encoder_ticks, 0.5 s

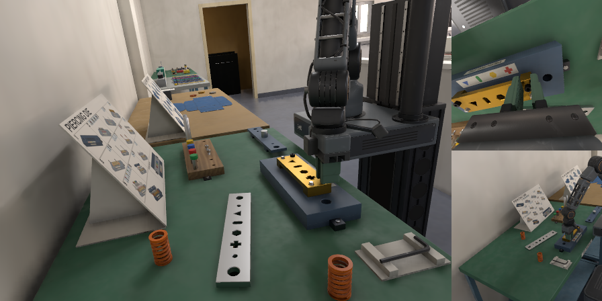R joints -56 31 115 0 34 64, 291 338 76, 0 0 -100, 14 99 0, 17. Torso joints 569. Base. Camera 592 870 371, -14 -93 -34, -98 19 -11
1415,2400,3358,2045,2436,2772,17,569,0,0,2048

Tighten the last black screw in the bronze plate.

1430,2393,3372,2045,2426,2002,17,569,0,0,2048
